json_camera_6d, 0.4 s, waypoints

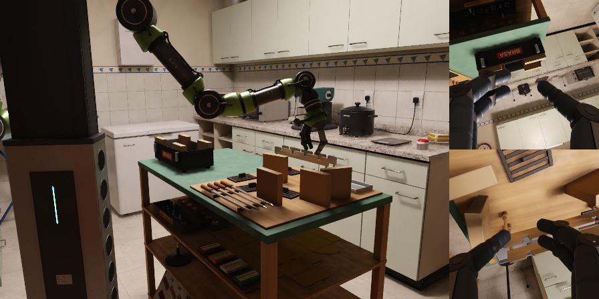R 323 -5 1263, 5 91 42, -46 -35 82, 33, tips 0 -26 146, 12 24 146, -12 25 146. L -597 -157 1562, 59 46 66, -45 -49 75, 33, tips 0 26 146, 12 -25 147, -12 -25 147. Base. Camera 440, -2 -98 -20
{"right": {"position": [0.323, -0.005, 1.263], "rotation": [-0.889, 0.229, -0.396, -0.456, -0.354, 0.817], "gripper": 0.033, "thumb": [0.000, -0.026, 0.146], "index": [0.012, 0.024, 0.146], "middle": [-0.012, 0.025, 0.146]}, "left": {"position": [-0.597, -0.157, 1.562], "rotation": [-0.672, 0.736, 0.081, -0.450, -0.492, 0.745], "gripper": 0.033, "thumb": [0.000, 0.026, 0.146], "index": [0.012, -0.025, 0.147], "middle": [-0.012, -0.025, 0.147]}, "base": [0.000, 0.000, 0.000]}

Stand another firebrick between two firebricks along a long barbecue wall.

{"right": {"position": [0.395, 0.004, 1.211], "rotation": [-0.962, 0.194, -0.193, -0.256, -0.390, 0.885], "gripper": 0.033, "thumb": [0.000, -0.026, 0.146], "index": [0.012, 0.024, 0.146], "middle": [-0.012, 0.024, 0.146]}, "left": {"position": [-0.597, -0.157, 1.562], "rotation": [-0.671, 0.737, 0.080, -0.451, -0.492, 0.745], "gripper": 0.033, "thumb": [0.000, 0.026, 0.146], "index": [0.012, -0.024, 0.146], "middle": [-0.012, -0.024, 0.146]}, "base": [0.000, 0.000, 0.000]}
